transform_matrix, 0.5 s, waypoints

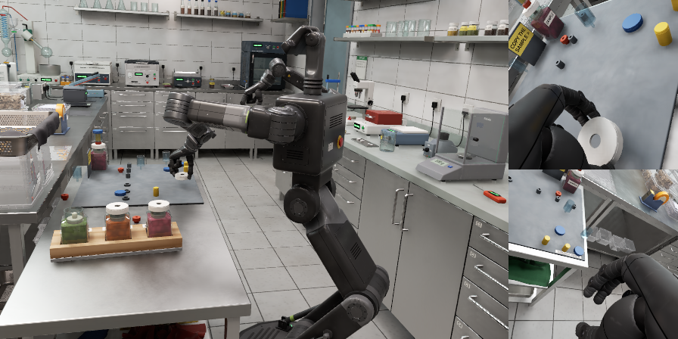R 399 -339 302, 0 0 -100, 97 25 0, 30, tips 15 25 125, 24 69 126, 6 69 125, -10 40 66, -21 39 60. L 529 7 59, 0 0 -100, -100 5 0, 52, tips 15 -12 125, 24 -79 125, 6 -79 125, -9 -41 57, -21 -40 52. Base. Camera -530 1485 585, 43 -86 -26, -89 -45 5
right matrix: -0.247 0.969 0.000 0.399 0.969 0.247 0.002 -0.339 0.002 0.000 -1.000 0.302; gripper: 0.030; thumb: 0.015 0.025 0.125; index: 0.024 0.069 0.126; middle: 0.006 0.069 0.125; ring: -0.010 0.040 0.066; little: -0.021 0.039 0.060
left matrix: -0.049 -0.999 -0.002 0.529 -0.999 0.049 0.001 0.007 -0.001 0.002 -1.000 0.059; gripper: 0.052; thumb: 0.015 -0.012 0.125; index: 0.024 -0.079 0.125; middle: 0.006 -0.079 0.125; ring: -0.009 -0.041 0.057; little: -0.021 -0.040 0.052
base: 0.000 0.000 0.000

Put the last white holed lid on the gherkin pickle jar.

right matrix: -0.247 0.969 0.000 0.399 0.969 0.247 0.002 -0.338 0.002 0.001 -1.000 0.303; thumb: 0.015 0.024 0.125; middle: 0.006 0.070 0.125; ring: -0.010 0.041 0.065
left matrix: 0.302 -0.953 -0.003 0.511 -0.953 -0.302 0.013 0.122 -0.013 -0.001 -1.000 0.094; gripper: 0.038; thumb: 0.017 -0.033 0.122; index: 0.023 -0.068 0.123; middle: 0.006 -0.069 0.123; ring: -0.010 -0.042 0.057; little: -0.022 -0.042 0.050
